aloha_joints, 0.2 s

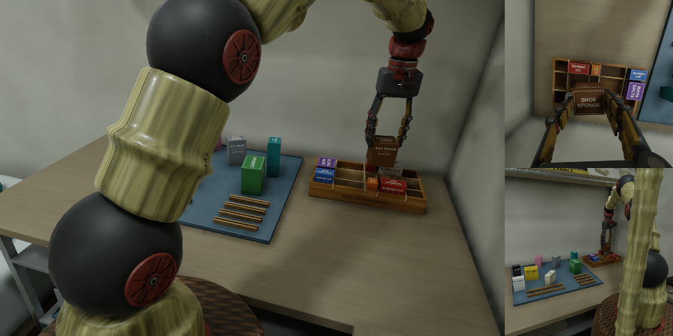R joints 37 35 18 59 0 68 -35, 617 -442 166, 0 1 -100, 4 100 1, 62. Torso joints 143. Base. Camera -209 -159 515, 87 7 -49, 9 -100 1
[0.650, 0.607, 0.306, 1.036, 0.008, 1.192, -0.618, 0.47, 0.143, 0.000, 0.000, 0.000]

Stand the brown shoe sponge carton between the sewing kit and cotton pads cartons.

[0.692, 0.628, 0.295, 1.013, -0.001, 1.202, -0.516, 0.45, 0.143, 0.000, 0.000, 0.000]
